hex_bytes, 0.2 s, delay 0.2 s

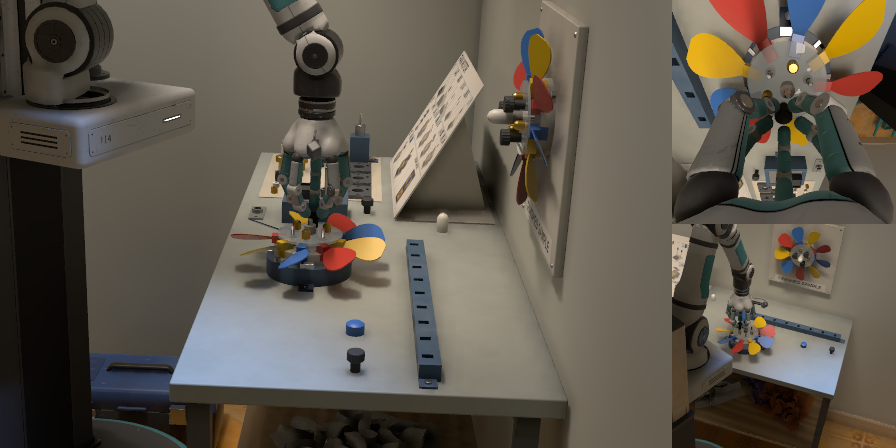R -19 509 1657, 0 100 0, -57 0 82, 28, tips 0 -22 147, 21 -7 147, 13 18 146, -13 18 147, -21 -7 146. Camera 614, 1 31 95, 100 -3 0

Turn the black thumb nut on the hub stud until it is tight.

7FD7F58268097EC55CD23800800800800800800800800800800800800800800800
